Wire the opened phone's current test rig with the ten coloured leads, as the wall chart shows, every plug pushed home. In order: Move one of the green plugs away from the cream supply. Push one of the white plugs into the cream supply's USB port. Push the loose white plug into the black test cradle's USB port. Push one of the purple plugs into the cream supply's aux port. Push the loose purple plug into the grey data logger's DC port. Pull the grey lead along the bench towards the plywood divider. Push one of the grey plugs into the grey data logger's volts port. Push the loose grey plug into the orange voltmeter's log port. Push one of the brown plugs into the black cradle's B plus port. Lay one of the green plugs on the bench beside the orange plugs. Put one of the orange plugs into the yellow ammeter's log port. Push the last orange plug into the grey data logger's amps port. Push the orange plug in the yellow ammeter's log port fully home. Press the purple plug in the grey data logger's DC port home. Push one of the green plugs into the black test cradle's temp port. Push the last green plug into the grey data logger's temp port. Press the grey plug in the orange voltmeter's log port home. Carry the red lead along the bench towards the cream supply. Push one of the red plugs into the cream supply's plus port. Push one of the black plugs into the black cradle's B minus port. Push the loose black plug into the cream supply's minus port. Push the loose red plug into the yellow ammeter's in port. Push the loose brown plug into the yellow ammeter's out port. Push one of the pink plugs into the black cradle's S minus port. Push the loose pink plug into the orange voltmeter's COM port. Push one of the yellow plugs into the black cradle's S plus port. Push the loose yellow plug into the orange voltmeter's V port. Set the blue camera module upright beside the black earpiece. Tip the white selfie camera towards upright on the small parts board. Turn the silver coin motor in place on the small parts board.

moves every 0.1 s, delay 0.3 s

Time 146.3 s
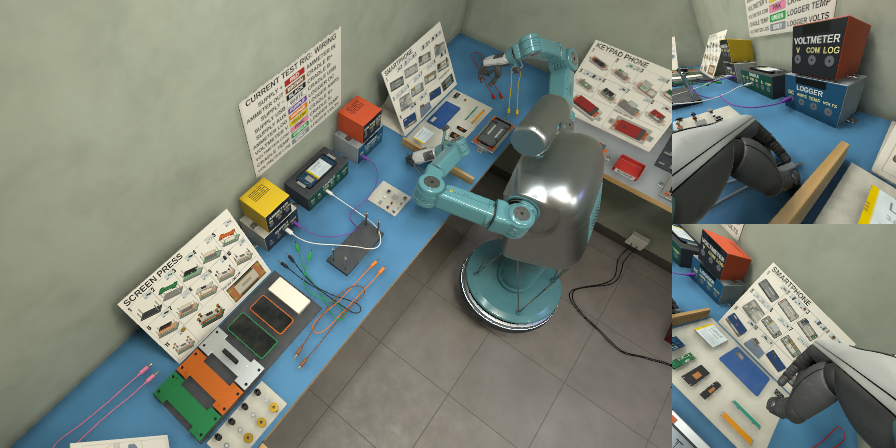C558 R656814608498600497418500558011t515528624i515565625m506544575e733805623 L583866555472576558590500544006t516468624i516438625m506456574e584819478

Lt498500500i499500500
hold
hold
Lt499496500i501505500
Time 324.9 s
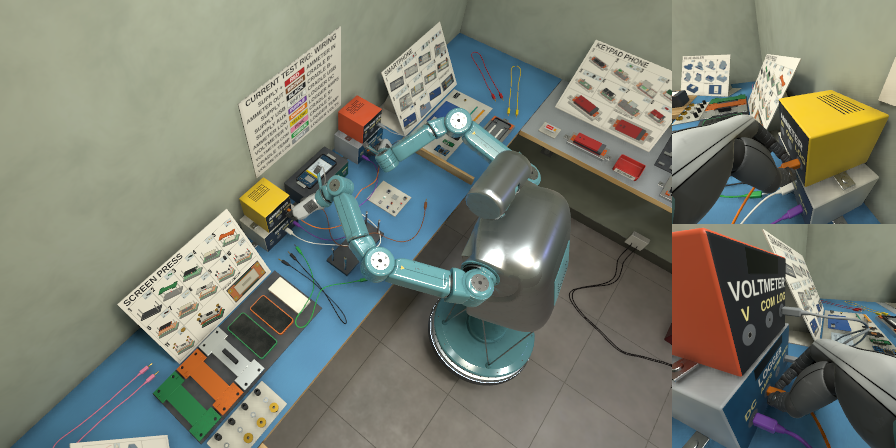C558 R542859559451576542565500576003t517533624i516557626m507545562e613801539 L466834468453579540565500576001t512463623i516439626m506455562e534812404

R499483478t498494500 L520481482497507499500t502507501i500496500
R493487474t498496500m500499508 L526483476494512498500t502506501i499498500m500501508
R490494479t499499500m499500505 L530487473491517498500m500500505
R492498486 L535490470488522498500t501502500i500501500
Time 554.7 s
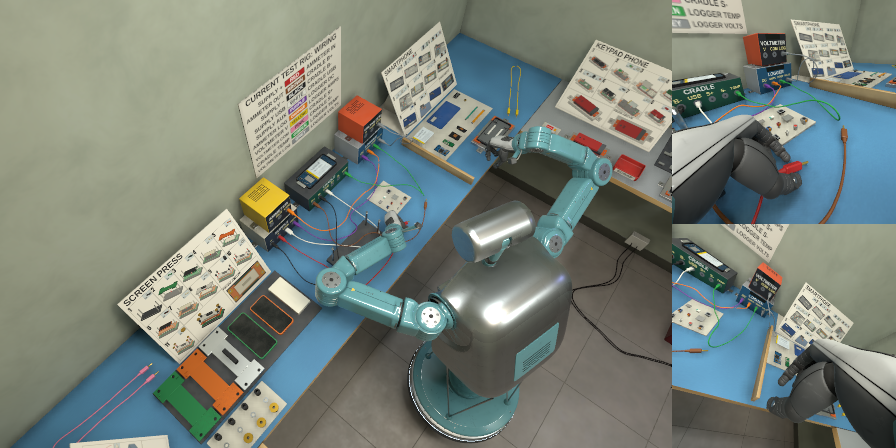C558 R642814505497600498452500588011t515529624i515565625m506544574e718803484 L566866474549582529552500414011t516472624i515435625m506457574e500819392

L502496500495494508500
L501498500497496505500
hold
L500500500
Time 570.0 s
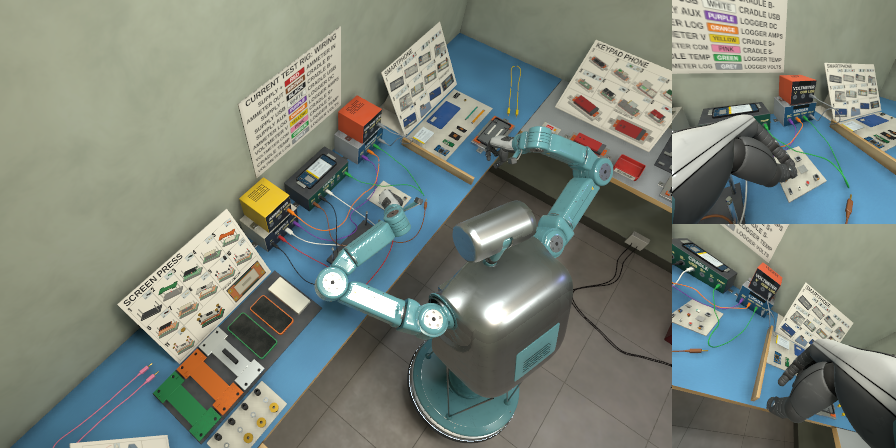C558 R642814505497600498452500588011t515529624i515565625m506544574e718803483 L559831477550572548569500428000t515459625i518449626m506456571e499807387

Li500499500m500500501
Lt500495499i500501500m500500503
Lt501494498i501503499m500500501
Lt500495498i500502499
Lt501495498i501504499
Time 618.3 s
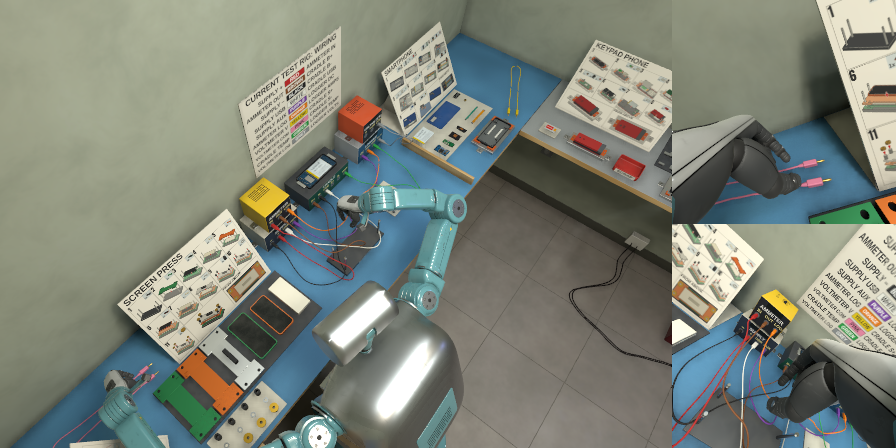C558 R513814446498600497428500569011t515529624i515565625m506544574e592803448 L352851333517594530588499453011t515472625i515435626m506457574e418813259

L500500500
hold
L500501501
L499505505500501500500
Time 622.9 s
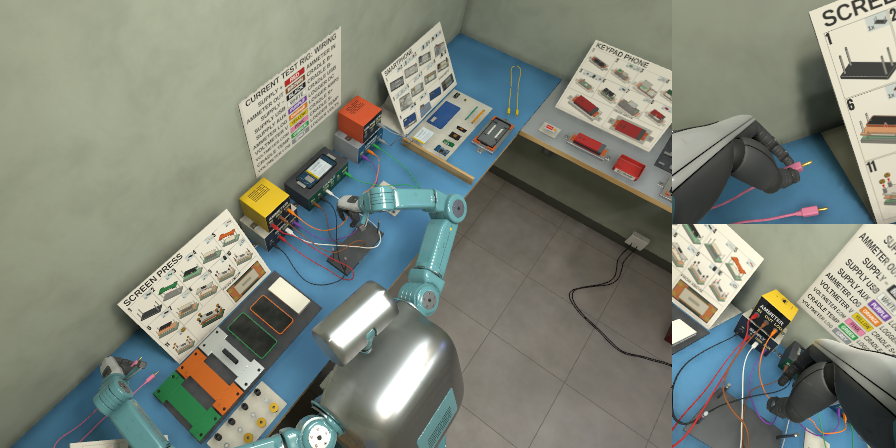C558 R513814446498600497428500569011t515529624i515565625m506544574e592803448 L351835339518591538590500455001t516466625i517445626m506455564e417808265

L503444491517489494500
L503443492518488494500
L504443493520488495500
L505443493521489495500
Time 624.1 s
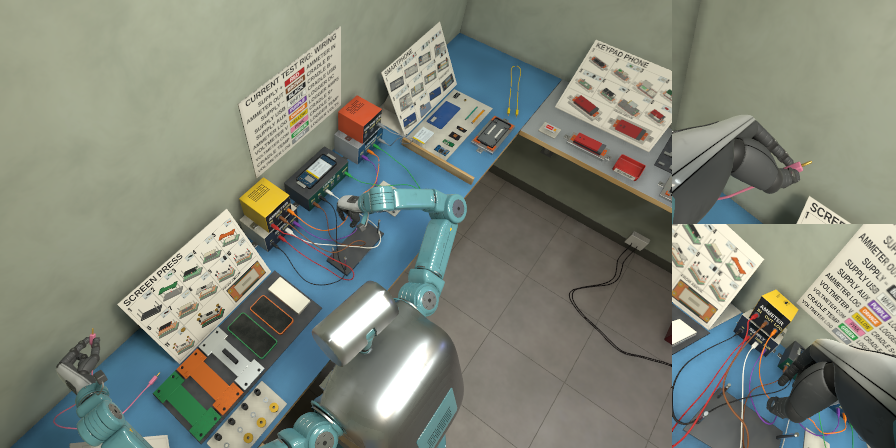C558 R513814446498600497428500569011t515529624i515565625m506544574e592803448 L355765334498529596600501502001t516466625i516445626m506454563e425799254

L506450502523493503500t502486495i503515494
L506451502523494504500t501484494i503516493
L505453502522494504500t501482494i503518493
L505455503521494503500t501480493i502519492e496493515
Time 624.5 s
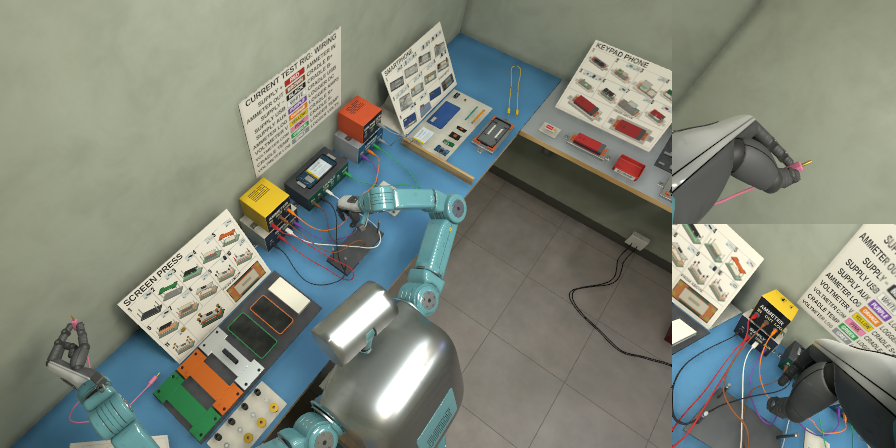C558 R513814446498600497428500569011t515529624i515565625m506544574e592803448 L357742335486496599599501514001t516466625i516445626m506454563e424797255

L506456503519494503500
L506459503517494503500t502481493i502520491
L506461503514494503500i498521491
L507463504512495503500
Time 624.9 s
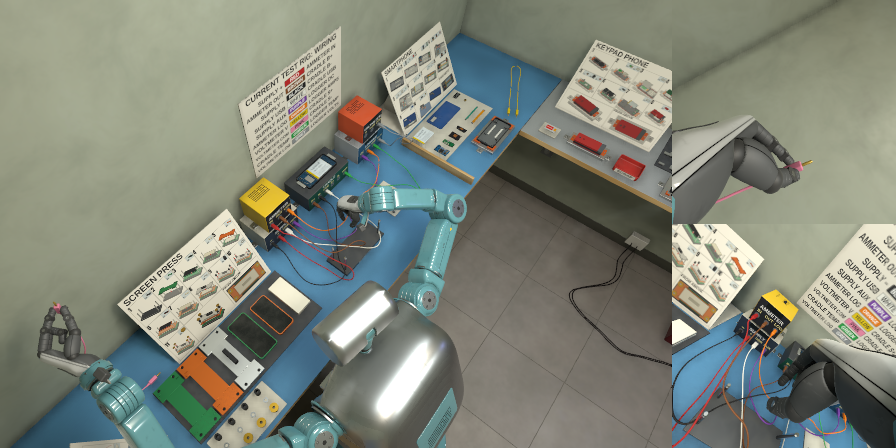C558 R513814446498600497428500569011t515529624i515565625m506544574e592803448 L359721335479466592597501523000t515464624i522445626m506454563e423794262

L508464503511495504500t507482493i501520491
L508466502511496503500
L508469501510498503500
L509471500509499503500t502484495i503516494
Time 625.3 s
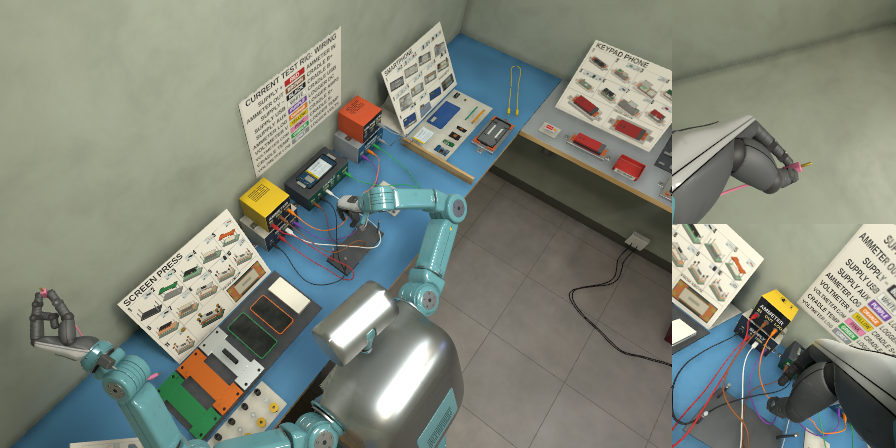C558 R513814446498600497428500569011t515529624i515565625m506544574e592803448 L362704336474449582595501530000t515465624i516445626m506454563e423787270

L511473499508500502500t500489497i502511496
L513475498507502502500t499491498i501509497
L517478497505504502500
L521482496502506501500
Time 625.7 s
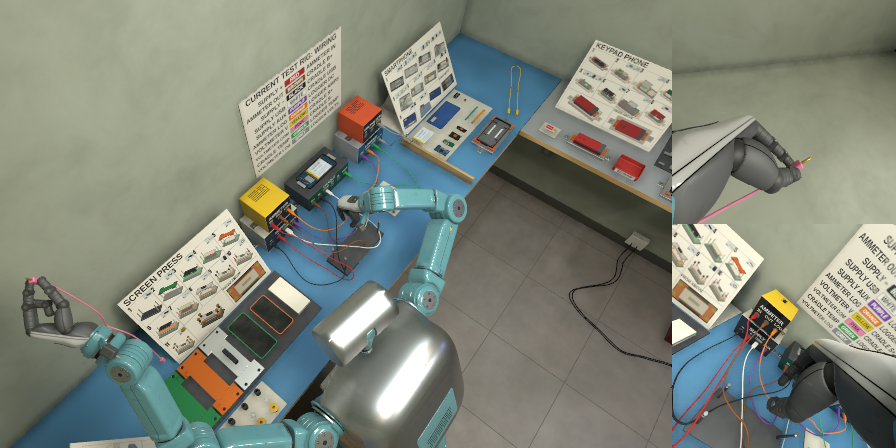C558 R513814446498600497428500569011t515529624i515565625m506544574e592803448 L366691336475438574595500532001t518465624i517445626m506454563e425782278

L527485494500508500500t500490497
L531488493498509500500
L532491493497509500500e502500493
L531493494496509500500e500501497
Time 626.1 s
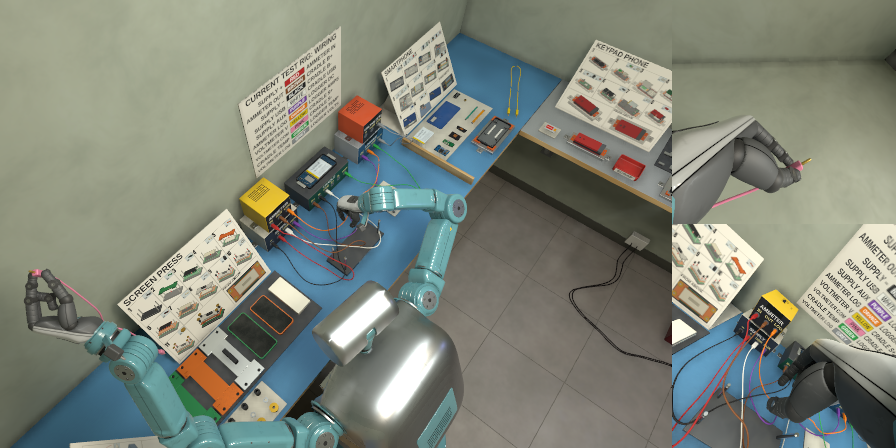C558 R513814446498600497428500569011t515529624i515565625m506544574e592803448 L375683335482435573597500524001t517466625i516445626m506454563e427778278

L527496496496507500500e500502497
L525498495497506500500e500501496
L526500495497506500500e500501495
L528500496496506500500e500501496
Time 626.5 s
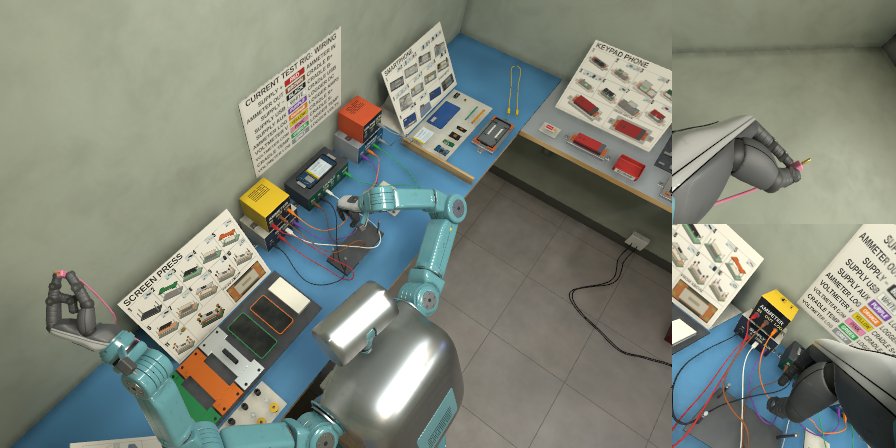C558 R513814446498600497428500569011t515529624i515565625m506544574e592803448 L388680332491438578599501512001t517466625i516445626m506454563e428778275

L532499495495506500500e501499498
L535499495495507500500e503498496
L537499495495508501500t499489496i502511496e503497499
L538499494495509501500e503496501
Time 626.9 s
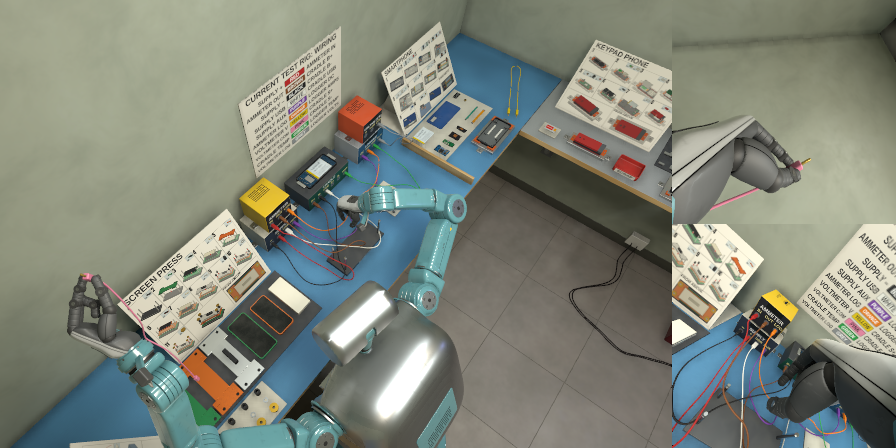C558 R513814446498600497428500569011t515529624i515565625m506544574e592803448 L401680330498443582600501503001t517466625i516445626m506454563e428779274

L538499495495509500500t499491497i502510497
L537499494495508500500t500490497i502511496e506492501
L534499494495507501500t500491497i501510496e505492504
L530499496496506501500e505492504
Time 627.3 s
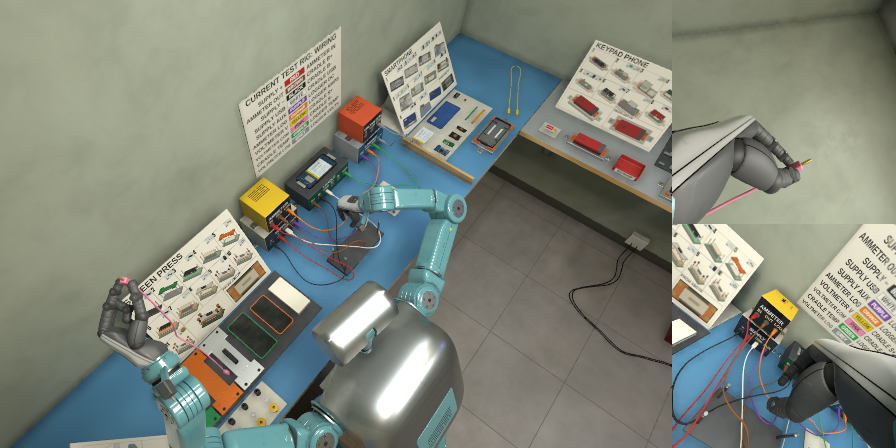C558 R513814446498600497428500569011t515529624i515565625m506544574e592803448 L417680328508449585600501491001t516466624i517445626m506454563e430777273

L527499496497506500500i501510497
L524499497497505500500
L520499498497504500500e505493504
L516500498497504500500e503494507
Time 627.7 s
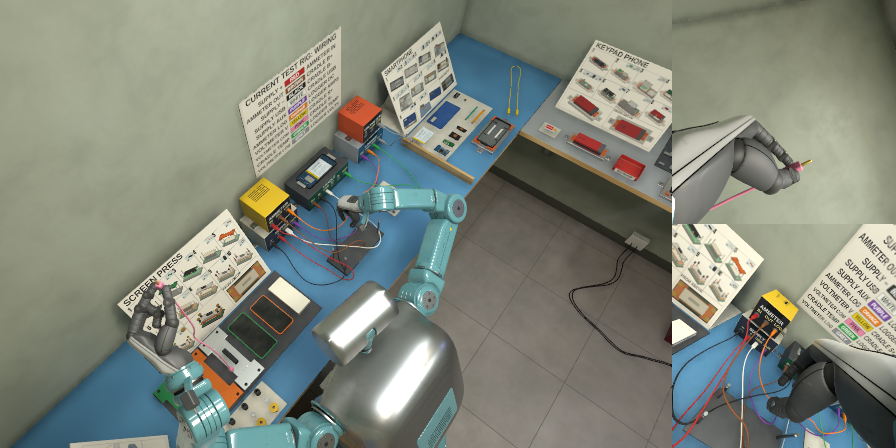C558 R513814446498600497428500569011t515529624i515565625m506544574e592803448 L430680326517454587598501482001t516466624i516445626m506454563e432774274

L512500498498503500500e503496506
L509500498499502500500
L507499499
L505499499499501500500
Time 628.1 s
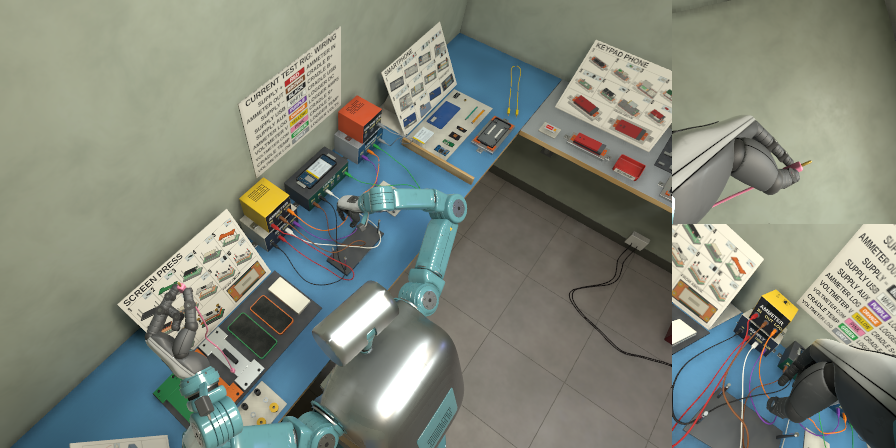C558 R513814446498600497428500569011t515529624i515565625m506544574e592803448 L438680325521457588597500476001t516466624i516445626m506454563e434772276

L502500500
hold
hold
hold
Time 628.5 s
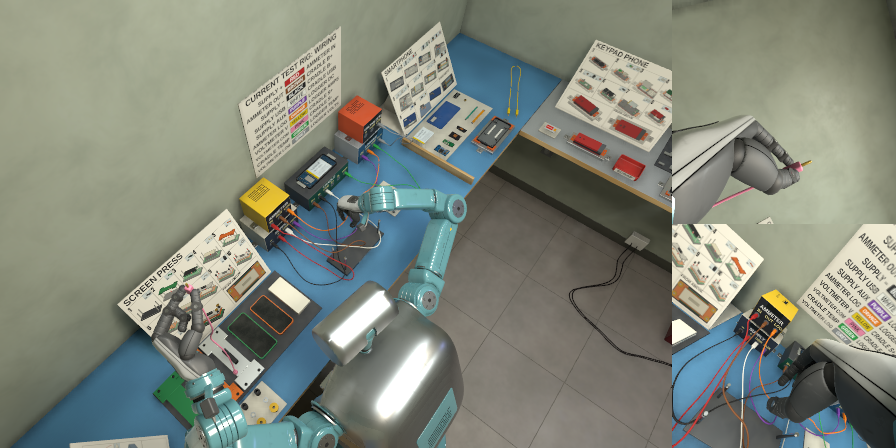C558 R513814446498600497428500569011t515529624i515565625m506544574e592803448 L440680324523458588597500475001t516466624i516445626m506454563e435771276

hold
hold
hold
hold
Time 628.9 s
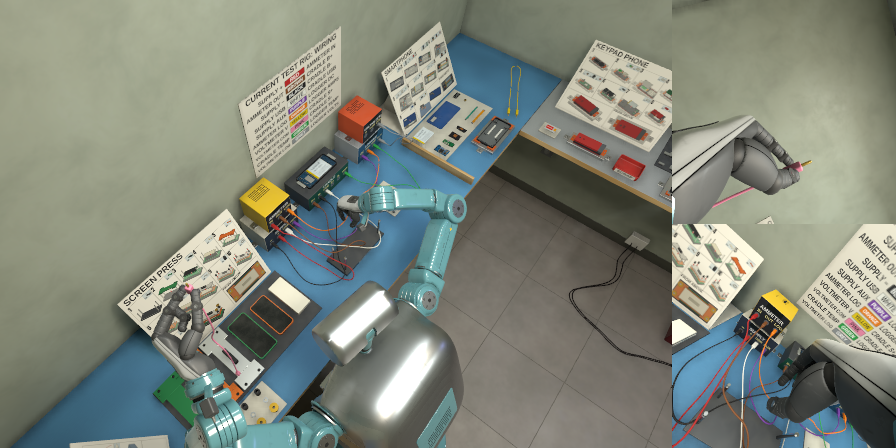C558 R513814446498600497428500569011t515529624i515565625m506544574e592803448 L440680325523458588597500475001t516466624i516445626m506454563e434771276

hold
hold
hold
hold
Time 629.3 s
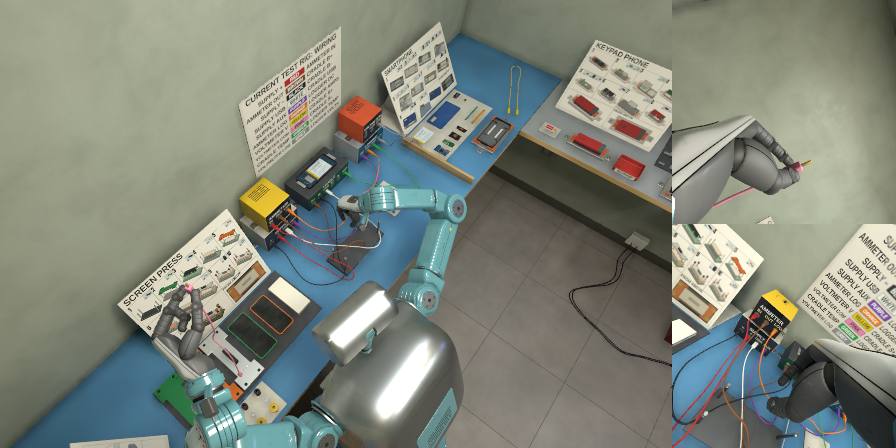C558 R513814446498600497428500569011t515529624i515565625m506544574e592803448 L440680325523458588597500475001t516466624i516445626m506454563e434771276

hold
hold
hold
hold
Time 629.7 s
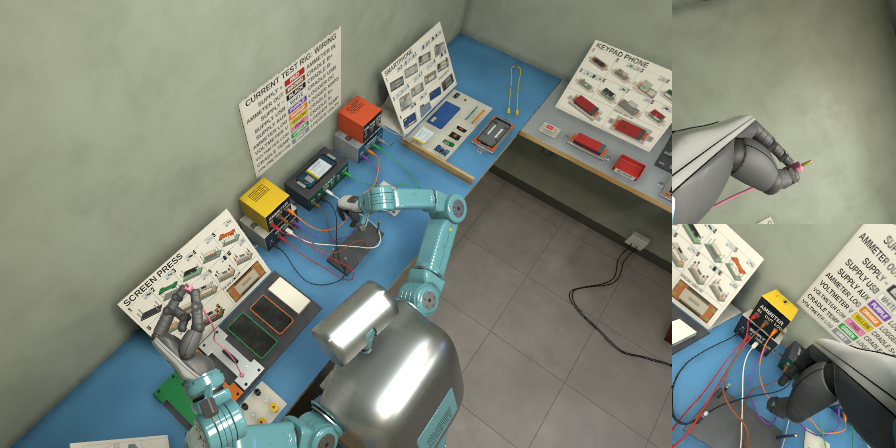C558 R513814446498600497428500569011t515529624i515565625m506544574e592803448 L440680325523458588597500475001t516466624i516445626m506454563e434771276

hold
hold
hold
hold
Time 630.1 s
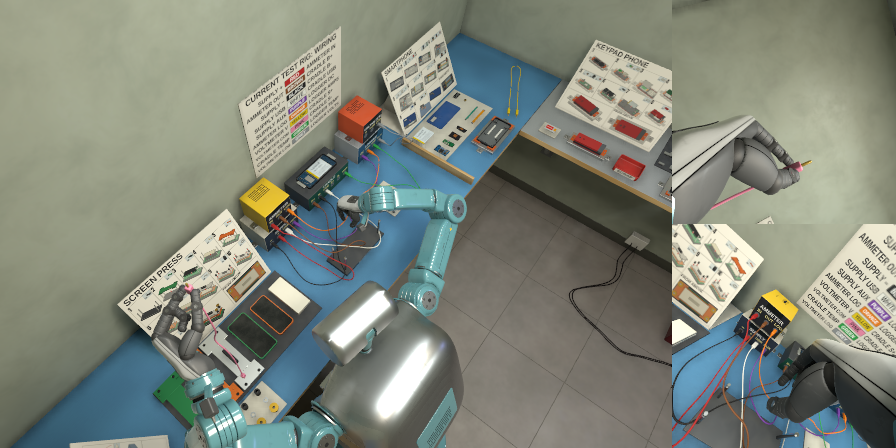C558 R513814446498600497428500569011t515529624i515565625m506544574e592803448 L440680325523458588597500475001t516466624i516445626m506454563e434771276

hold
hold
hold
hold
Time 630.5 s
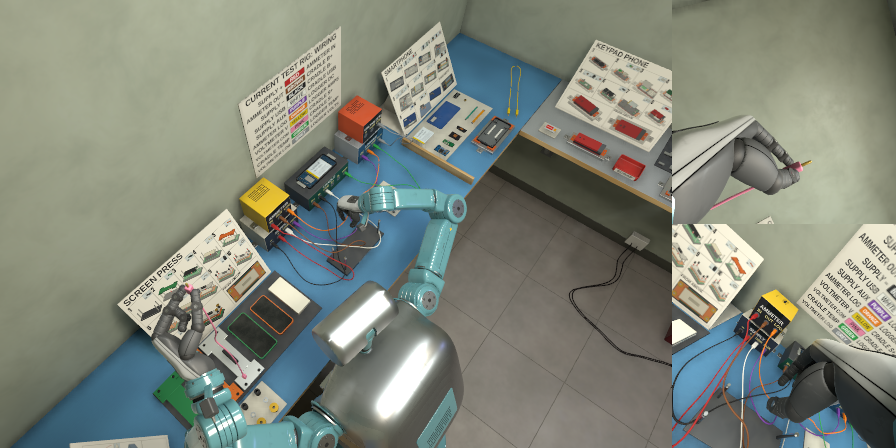C558 R513814446498600497428500569011t515529624i515565625m506544574e592803448 L440680325523458588597500475001t516466624i516445626m506454563e434771276

hold
hold
hold
hold
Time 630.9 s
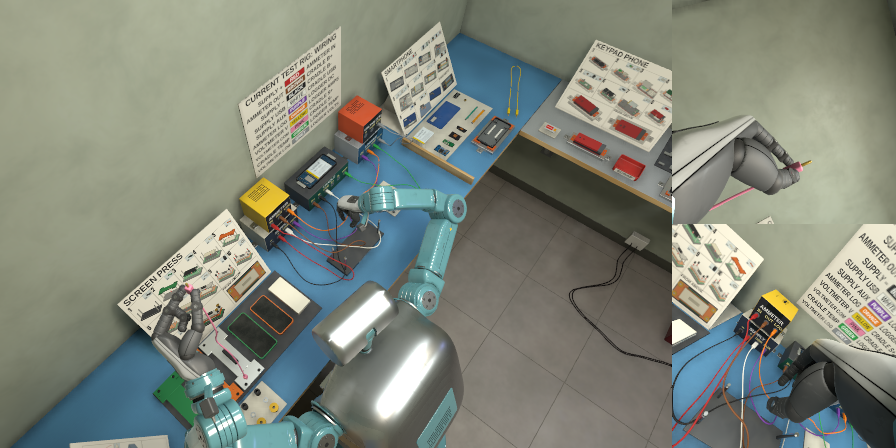C558 R513814446498600497428500569011t515529624i515565625m506544574e592803448 L440680325523458588597500475001t516466624i516445626m506454563e434771276

hold
hold
hold
hold
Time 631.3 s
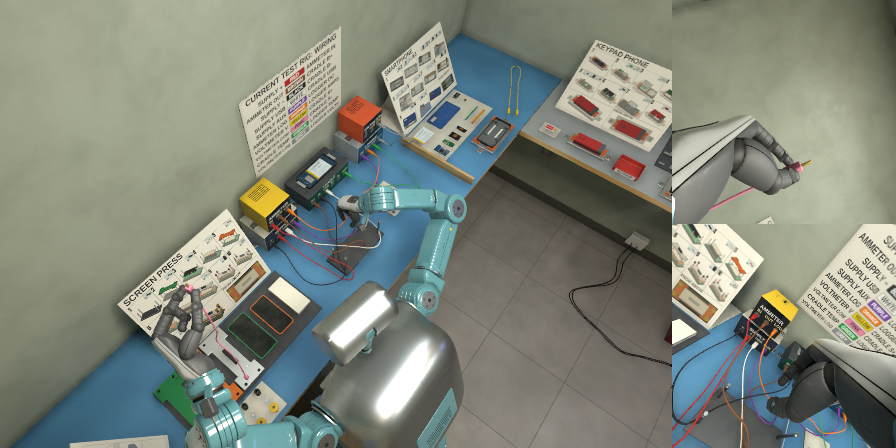C558 R513814446498600497428500569011t515529624i515565625m506544574e592803448 L440680325523458588597500475001t516466624i516445626m506454563e434771276

hold
hold
hold
hold
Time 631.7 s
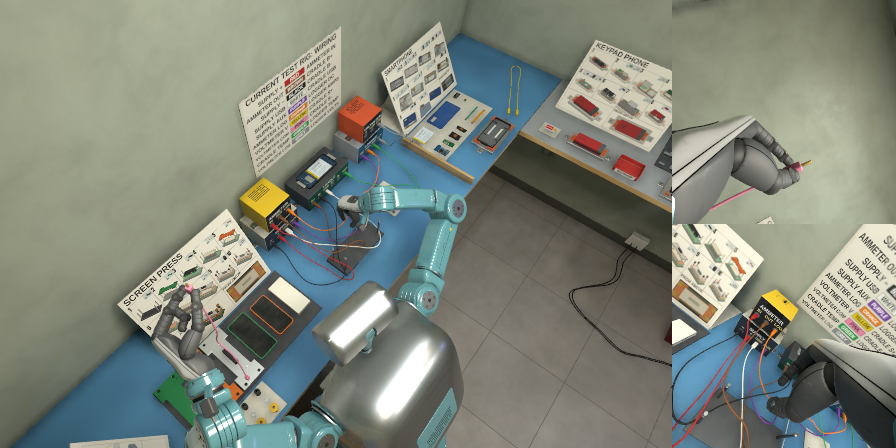C558 R513814446498600497428500569011t515529624i515565625m506544574e592803448 L440680325523458588597500475001t516466624i516445626m506454563e434771276

hold
hold
hold
hold
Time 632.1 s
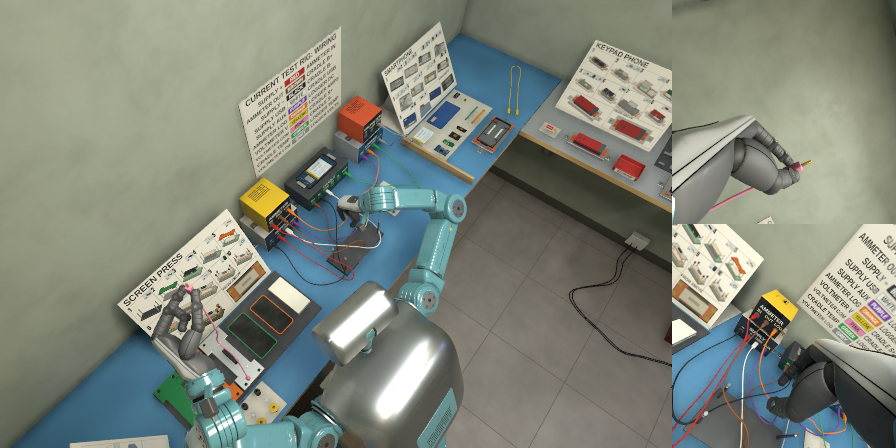C558 R513814446498600497428500569011t515529624i515565625m506544574e592803448 L440680325523458588597500475001t516466624i516445626m506454563e434771276

hold
hold
hold
hold
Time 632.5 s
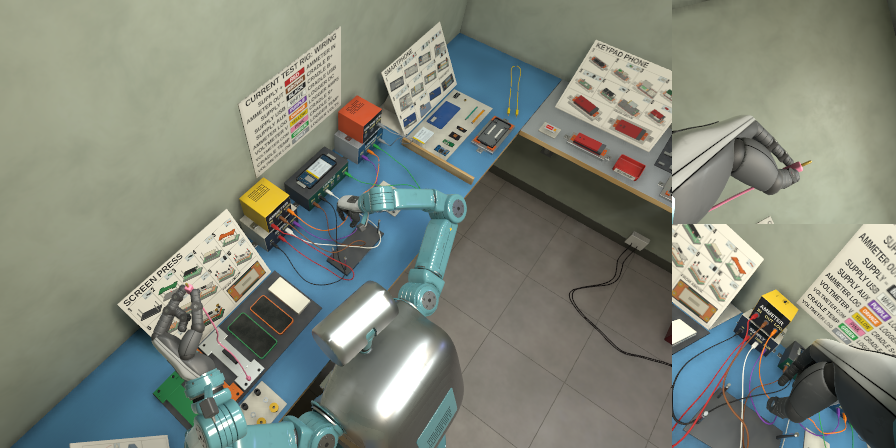C558 R513814446498600497428500569011t515529624i515565625m506544574e592803448 L440680325523458588597500475001t516466624i516445626m506454563e434771276

hold
hold
B500499500
B499496500
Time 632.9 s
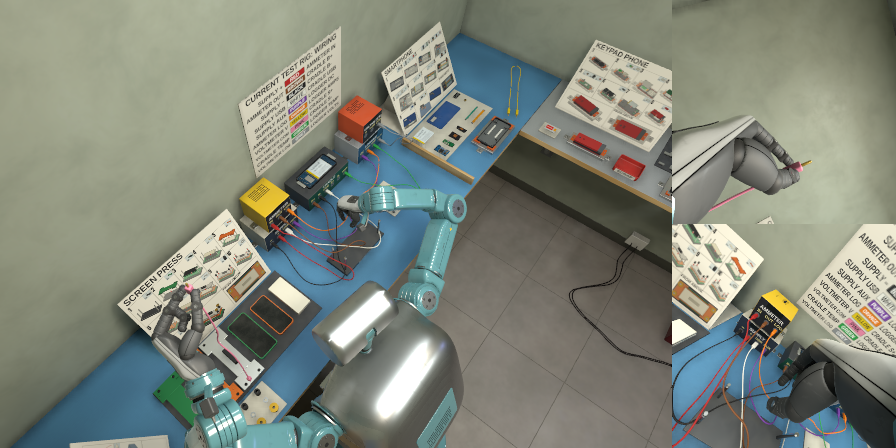C558 R513814446498600497428500569011t515529624i515565625m506544574e592803448 L440680325523458588597500475001t516466624i516445626m506454563e434771276

B499491500
B498484500
B497478499
B496472499
B496467499
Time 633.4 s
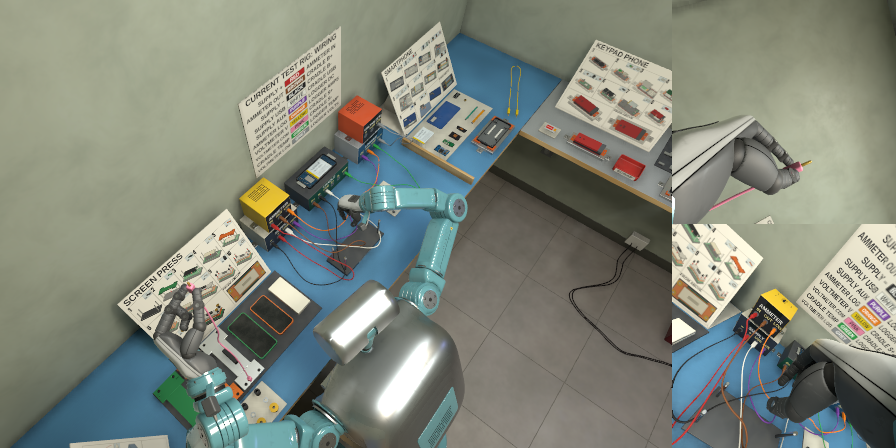C558 R516814448498600497428500569011t515529624i515565625m506544574e595803451 L442680327523458588597500475001t516466624i516445626m506454563e437771279

B495461500
B494456500
B493451499
B493447499
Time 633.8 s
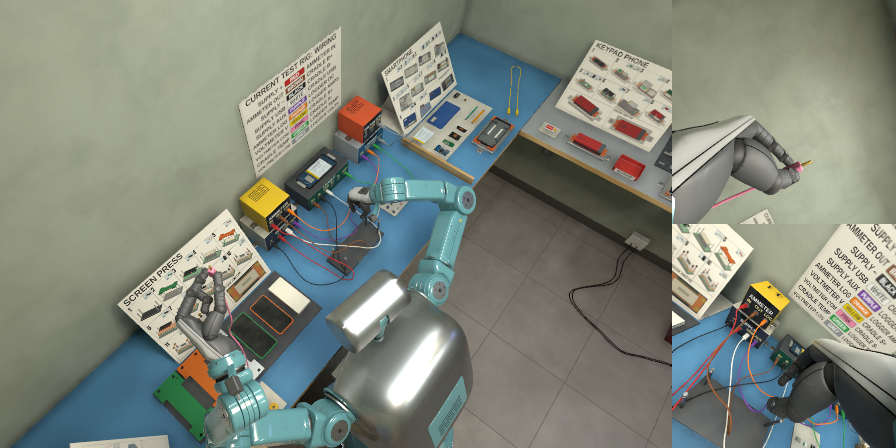C558 R525814456498600497428500569011t515529624i515565625m506544574e606803461 L451680335523458588597500475001t516466624i516445626m506454563e448771289

B493443499
B492439499
B491436499
B491434499
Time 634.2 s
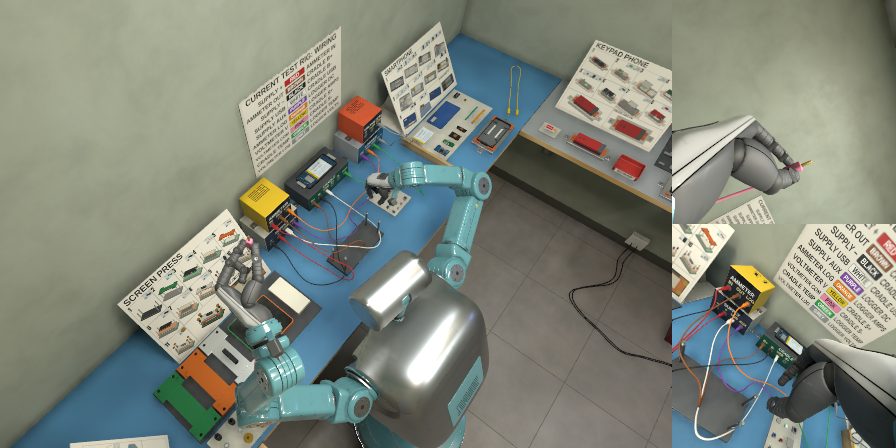C558 R542814471498600497428500569011t515529624i515565625m506544574e623803476 L468680351523458588597500474001t516466624i516445626m506454563e465771305

B491431499
B491429499
B491428499
B490428498
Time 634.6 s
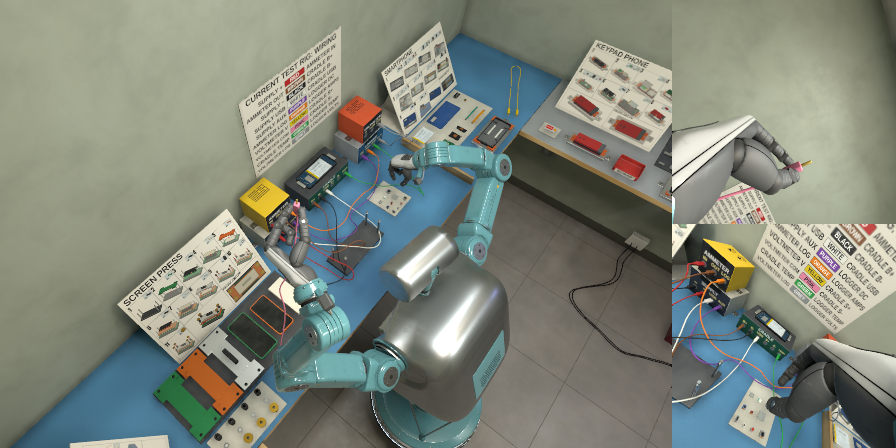C558 R563814491498600497428500569011t515529624i515565625m506544574e645803496 L489680370523458588597500474001t516466624i516445626m506454563e486771325

B490428498
B491429499
Lt501491498i501511496 B491430499
B491431499
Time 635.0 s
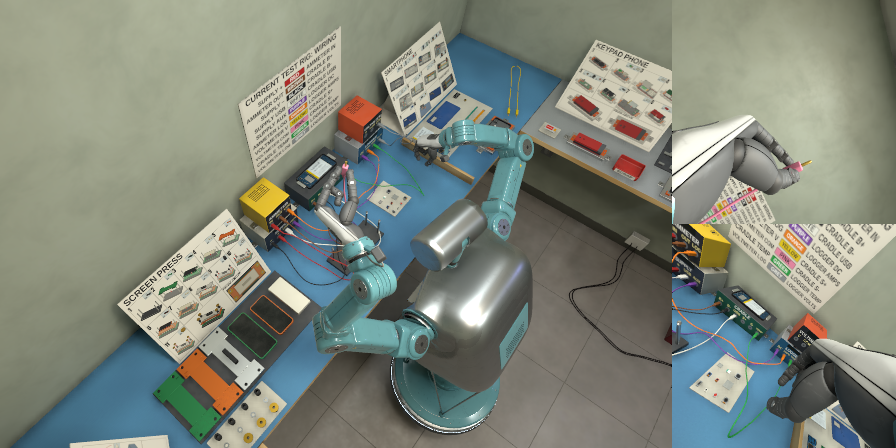C558 R587814513498600497428500570011t515529624i515565625m506544574e669803517 L513680393524458588596500474001t516466624i516445626m506454563e510771347

B491433499
B491435499
B492439499
B492442499
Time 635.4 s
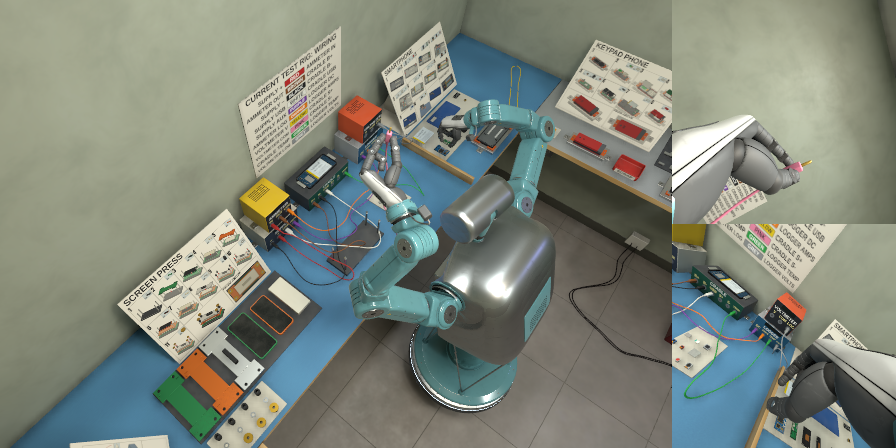C558 R611814534498600497429500570011t515529624i515565625m506544574e692803538 L536680414524458588596500473002t516467625i516446626m506454563e532771368

B493446499
B493451499
B494456499
B495460499
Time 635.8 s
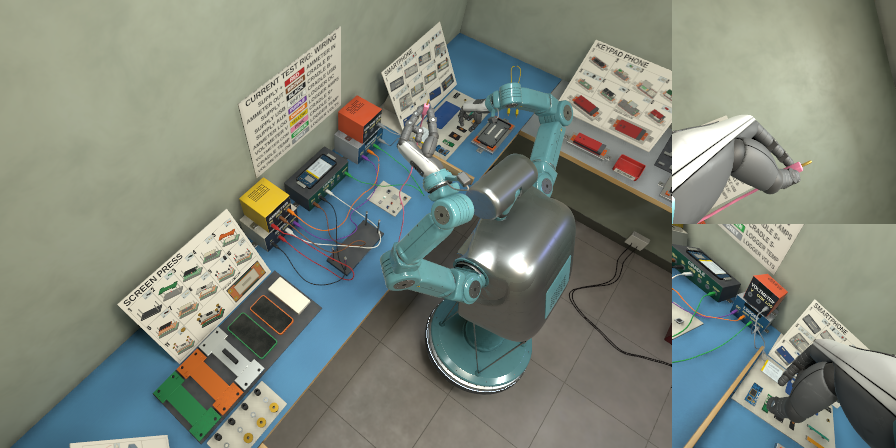C558 R633814554498600497429500570011t515529624i515565625m506544574e712803555 L558680434524458587596500473002t516467625i516446626m506454563e551771386

B496465500
B496471500
B497478500
B498484499
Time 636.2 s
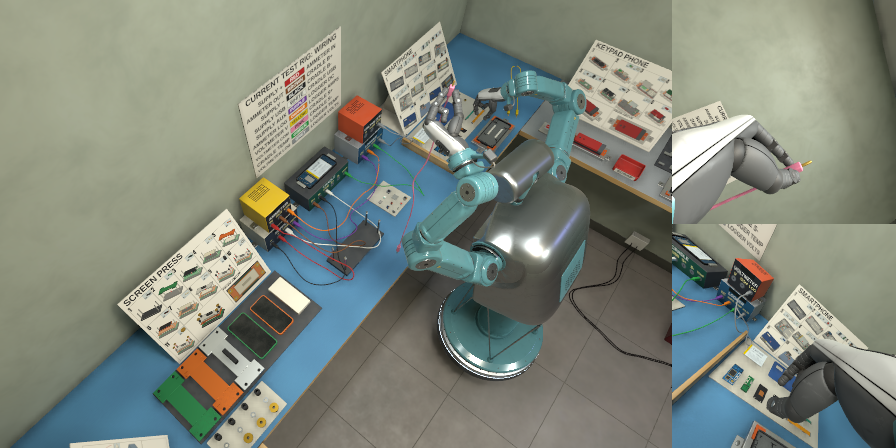C558 R646814565497600497429500570011t515529624i515565625m506544574e726803567 L570680445525458587596500473002t516467625i516446626m506454563e565771398

B499490499
B499495500
hold
hold
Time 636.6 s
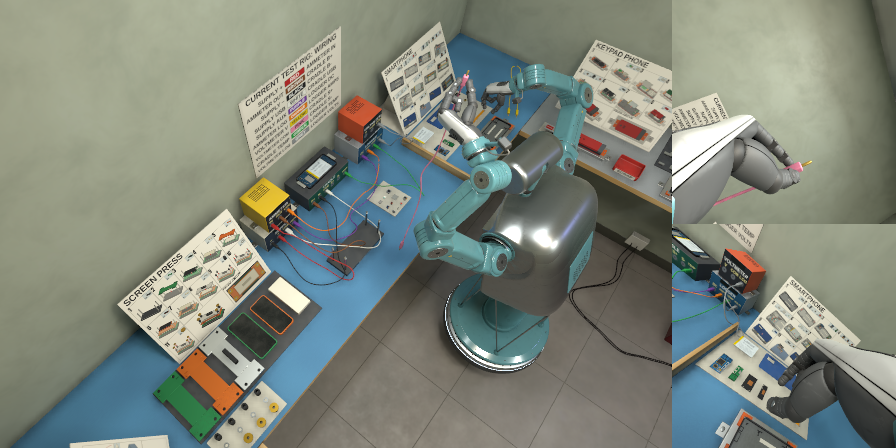C558 R653814571497600497429500570011t515529624i515565625m506544574e732803572 L577680452525458587596500473002t516467625i516446626m506454563e570771403

hold
hold
hold
hold
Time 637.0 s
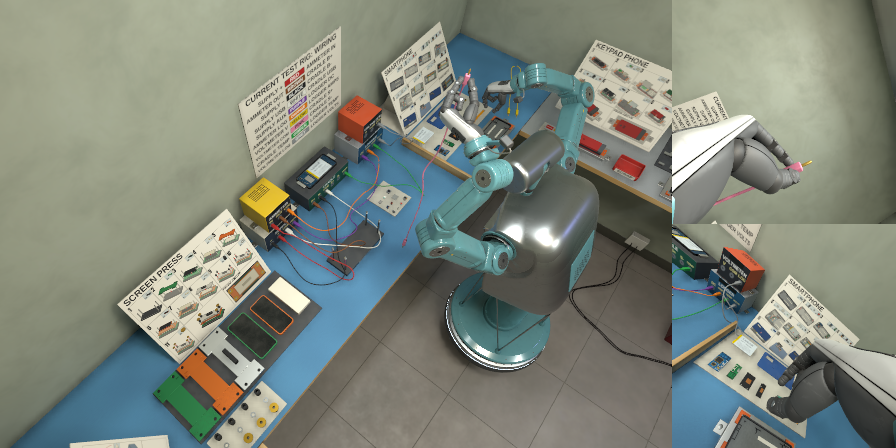C558 R653814571498600497429500570011t515529624i515565625m506544574e732803572 L577680452525458587596500473002t516467625i516446626m506454563e571771403

hold
hold
hold
hold
